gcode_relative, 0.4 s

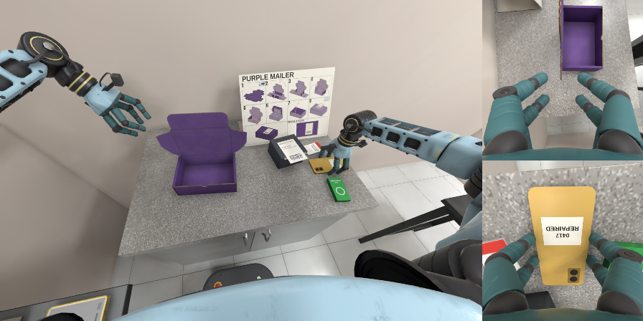R 468 -451 14, 0 0 -100, -100 4 0, 71, tips 19 -44 131, 19 43 131, -19 44 131, -19 -44 131. L 572 234 237, -4 -50 -87, -100 9 0, 39, tips 19 28 131, 19 -28 131, -19 -28 131, -19 28 131. Base. Camera 128 -13 565, 60 -10 -79, -16 -99 0

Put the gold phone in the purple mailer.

T1 G91 G1 X-0.1 Y-0.9 Z48.4 A0.0 B0.0 C0.0 S53.8
T1 M100 (thumb) 0.0 4.7 -1.0
T1 M100 (index) 0.0 -8.6 -1.0
T1 M100 (middle) 0.0 -8.0 -1.0
T1 M100 (ring) 0.0 8.0 -1.0
T2 G91 G1 X0.0 Y0.0 Z0.0 A0.0 B0.0 C0.0 S39.3
